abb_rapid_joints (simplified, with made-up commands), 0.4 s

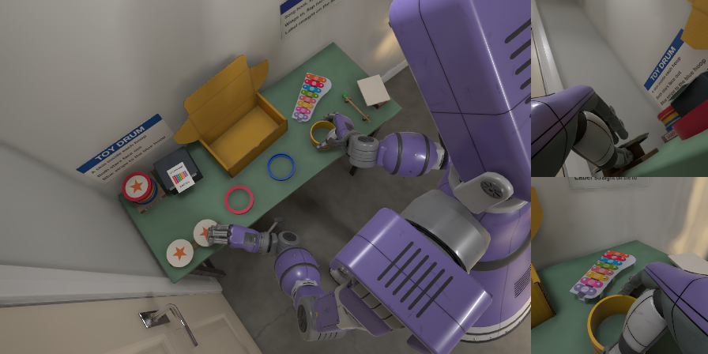R joints 14 16 -39 107 -36 -73 117, 414 -99 42, 46 28 -84, 53 -85 0, 77, tips 16 -1 125, 21 90 126, 4 92 125, -13 88 122. L joints 18 24 -37 62 -95 -80 138, 424 361 32, 71 58 -39, -31 -24 -92, 15, tips 15 -30 126, 21 -59 126, 4 -61 125, -12 -61 122. Torso joints 482. Base. Camera 141 299 1065, 28 -15 -95, -69 -72 -8
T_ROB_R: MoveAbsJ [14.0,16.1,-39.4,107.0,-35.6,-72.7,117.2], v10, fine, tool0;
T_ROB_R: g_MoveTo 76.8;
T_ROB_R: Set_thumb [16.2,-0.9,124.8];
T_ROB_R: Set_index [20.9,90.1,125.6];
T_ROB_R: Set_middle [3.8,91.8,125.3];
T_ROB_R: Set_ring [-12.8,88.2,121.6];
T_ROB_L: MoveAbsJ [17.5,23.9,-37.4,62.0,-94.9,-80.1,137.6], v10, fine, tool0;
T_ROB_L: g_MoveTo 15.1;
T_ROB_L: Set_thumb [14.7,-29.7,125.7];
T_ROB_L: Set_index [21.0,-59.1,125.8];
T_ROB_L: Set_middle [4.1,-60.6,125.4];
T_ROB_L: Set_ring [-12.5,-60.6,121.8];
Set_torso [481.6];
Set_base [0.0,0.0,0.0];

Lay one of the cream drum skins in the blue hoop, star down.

T_ROB_R: MoveAbsJ [14.1,16.0,-39.4,106.8,-35.5,-72.6,117.2], v10, fine, tool0;
T_ROB_R: g_MoveTo 62.0;
T_ROB_R: Set_thumb [15.5,17.9,125.8];
T_ROB_R: Set_index [20.6,80.1,125.7];
T_ROB_R: Set_middle [4.0,83.9,125.0];
T_ROB_R: Set_ring [-12.5,85.3,121.7];
T_ROB_L: MoveAbsJ [16.2,26.6,-36.0,68.6,-93.3,-78.7,133.6], v80, fine, tool0;
T_ROB_L: g_MoveTo 0.1;
T_ROB_L: Set_thumb [15.2,-42.6,124.1];
T_ROB_L: Set_index [21.0,-51.5,125.9];
T_ROB_L: Set_middle [4.1,-51.6,125.1];
T_ROB_L: Set_ring [-12.5,-52.2,121.8];
Set_base [-0.1,0.2,0.0];
